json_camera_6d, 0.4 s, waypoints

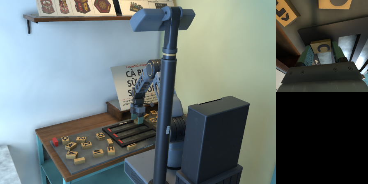R -5 180 1639, -4 94 35, 57 31 -76, 58. Base. Camera 790, 4 -94 -35
{"arm": {"position": [-0.005, 0.180, 1.639], "rotation": [0.818, -0.172, 0.548, 0.573, 0.308, -0.759], "gripper": 0.058}, "base": [0.000, 0.000, 0.000]}

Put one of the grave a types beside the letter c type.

{"arm": {"position": [-0.003, 0.168, 1.634], "rotation": [0.817, -0.175, 0.550, 0.576, 0.307, -0.757], "gripper": 0.060}, "base": [0.000, 0.000, 0.000]}
